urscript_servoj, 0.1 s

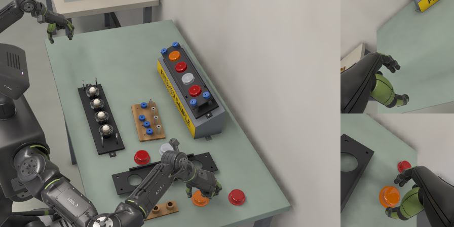R joints 118 77 -111 104 69 -69 50, 495 -440 42, -1 0 -100, 93 -36 -1, 59, tips 15 10 125, 23 83 126, 6 84 125, -10 40 66, -21 39 60. L joints 120 97 -87 110 91 -85 10, 370 473 134, 1 1 -100, -100 4 -1, 62, tips 15 -8 124, 24 -85 125, 7 -85 125, -10 -40 66, -21 -39 60. Torso joints 301. Base. Camera -95 -1113 1261, 40 60 -70, 86 -51 5
servoj([2.0555, 1.3496, -1.9442, 1.8086, 1.2128, -1.2119, 0.8785]) # right
rq_move(99) # right
set_thumb([0.015, 0.010, 0.125]) # right
set_index([0.023, 0.083, 0.126]) # right
set_middle([0.006, 0.084, 0.125]) # right
set_ring([-0.010, 0.040, 0.066]) # right
set_little([-0.021, 0.039, 0.060]) # right
servoj([2.1000, 1.6991, -1.5188, 1.9207, 1.5820, -1.4923, 0.1808]) # left
rq_move(90) # left
set_thumb([0.015, -0.008, 0.124]) # left
set_index([0.024, -0.085, 0.125]) # left
set_middle([0.007, -0.085, 0.125]) # left
set_ring([-0.010, -0.040, 0.066]) # left
set_little([-0.021, -0.039, 0.060]) # left
set_torso([0.301])
set_base([0.000, 0.000, 0.0000])

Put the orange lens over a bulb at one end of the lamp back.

servoj([2.0280, 1.3549, -1.9515, 1.8165, 1.1903, -1.1837, 0.8965]) # right
rq_move(120) # right
set_thumb([0.015, 0.016, 0.125]) # right
set_index([0.023, 0.077, 0.126]) # right
set_middle([0.006, 0.078, 0.125]) # right
set_ring([-0.010, 0.041, 0.066]) # right
set_index([0.024, -0.086, 0.125]) # left
set_middle([0.007, -0.086, 0.125]) # left
set_little([-0.021, -0.040, 0.059]) # left
set_base([0.000, 0.000, -0.0001])
